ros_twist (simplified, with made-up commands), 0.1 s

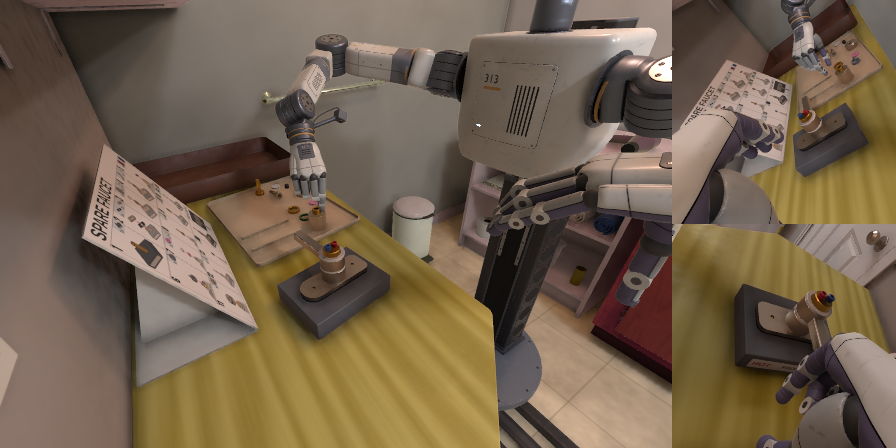R 504 -176 969, -3 5 -100, 32 95 4, 18, tips 15 22 125, 15 67 126, 6 43 74, -10 40 66, -21 39 59. L 480 310 1118, 8 -30 -95, -24 92 -31, 96, tips 15 12 123, 21 -106 124, 4 -106 125, -13 -107 122, -28 -104 102. Base. Camera 781 407 1314, -40 -74 -54, -86 51 -6

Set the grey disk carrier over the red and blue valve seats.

right_twist: {linear: {x: -0.090, y: -0.197, z: -0.043}, angular: {x: -0.05, y: -0.02, z: -0.67}}
right_gripper: {position: 0.008}
right_thumb: {thumb_x: 0.000, thumb_y: 0.000, thumb_z: 0.000}
right_index: {index_x: 0.000, index_y: -0.023, index_z: -0.005}
right_middle: {middle_x: 0.000, middle_y: 0.000, middle_z: 0.000}
right_ring: {ring_x: 0.000, ring_y: 0.000, ring_z: 0.000}
right_little: {little_x: 0.000, little_y: 0.000, little_z: 0.000}
left_twist: {linear: {x: 0.000, y: 0.000, z: 0.000}, angular: {x: 0.00, y: 0.00, z: 0.00}}
left_gripper: {position: 0.096}
left_thumb: {thumb_x: 0.000, thumb_y: 0.000, thumb_z: 0.000}
left_index: {index_x: 0.000, index_y: 0.000, index_z: 0.000}
left_middle: {middle_x: 0.000, middle_y: 0.000, middle_z: 0.000}
left_ring: {ring_x: 0.000, ring_y: 0.000, ring_z: 0.000}
left_little: {little_x: 0.000, little_y: 0.000, little_z: 0.000}
cmd_vel: {linear: {x: 0.000, y: 0.000}, angular: {z: 0.00}}
